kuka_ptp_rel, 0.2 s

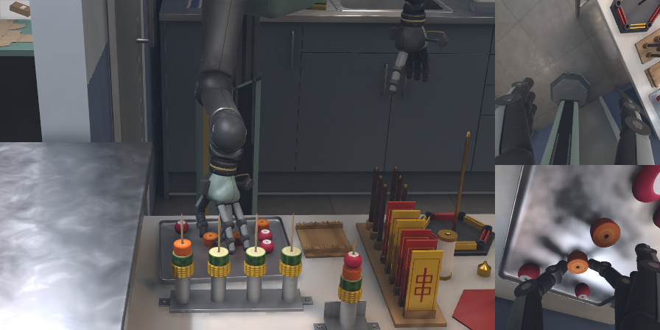R joints -6 9 47 95 7 -90 -43, 296 -632 27, -3 -22 -97, 99 -17 0, 28, tips 0 -23 144, 23 90 139, 0 22 146, -23 90 139. L joints 113 -2 -115 93 -63 21 -85, 481 -62 280, 0 0 -100, 0 -100 0, 126, tips 0 76 145, 23 -74 147, 0 -74 147, -23 -74 147. Torso joints 839. Base. Camera 1195 -1807 855, -52 75 -41, 82 57 2

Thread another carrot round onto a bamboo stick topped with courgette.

R: PTP_REL {A1 0.07, A2 0.10, A3 0.44, A4 1.93, A5 -0.55, A6 -1.95, A7 -0.84}
R: GRIP(13.3)
R: SET_index({index_x 0.0, index_y -3.3, index_z 2.1})
R: SET_ring({ring_x 0.0, ring_y -3.3, ring_z 2.2})
